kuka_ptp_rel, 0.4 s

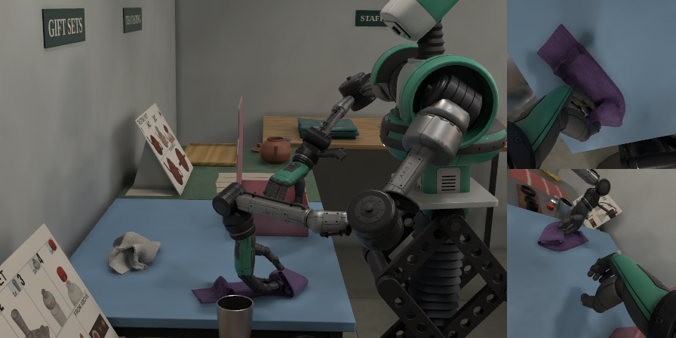R joints 57 74 -89 137 29 -35 40, 341 -107 117, 10 12 -99, 70 70 16, 37, tips 15 21 124, 21 73 125, 4 73 125, -12 74 122, -28 75 109. L joints 36 30 -43 84 59 -106 55, 375 141 46, -81 -27 -52, -49 -18 85, 23, tips 15 -28 124, 21 -66 125, 4 -66 125, -12 -65 122, -28 -65 109. Torso joints 315. Base. Camera 408 1597 644, 1 -97 -23, -100 -2 2

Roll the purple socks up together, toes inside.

R: PTP_REL {A1 -0.05, A2 0.05, A3 0.01, A4 0.11, A5 -0.13, A6 -0.05, A7 0.09}
L: PTP_REL {A1 1.92, A2 1.77, A3 -0.06, A4 3.34, A5 -4.72, A6 2.92, A7 0.43}
L: GRIP(37.0)
L: SET_thumb({thumb_x -0.1, thumb_y 8.6, thumb_z -0.1})
L: SET_index({index_x 0.0, index_y -9.0, index_z 0.6})
L: SET_middle({middle_x -0.8, middle_y -9.1, middle_z -0.1})
L: SET_ring({ring_x 0.3, ring_y -9.7, ring_z -0.1})
L: SET_little({little_x -0.5, little_y -8.6, little_z 0.4})
